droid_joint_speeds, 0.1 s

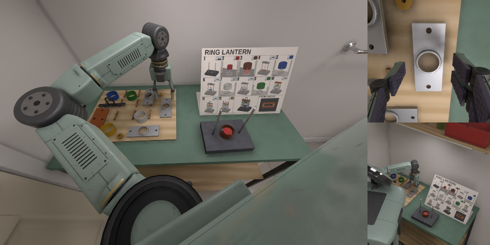R joints -31 102 78 98 76 100 -45, 697 -169 88, 0 0 -100, -42 -91 0, 64. Torso joints 618. Base. Head -27 52. Camera 223 -34 481, 55 -28 -79, -45 -89 0

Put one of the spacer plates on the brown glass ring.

[0.00, 0.00, 0.00, 0.00, 0.00, 0.00, 0.00, 0.47, 0.000, 0.000, 0.000, 0.00, 0.00, 0.00]
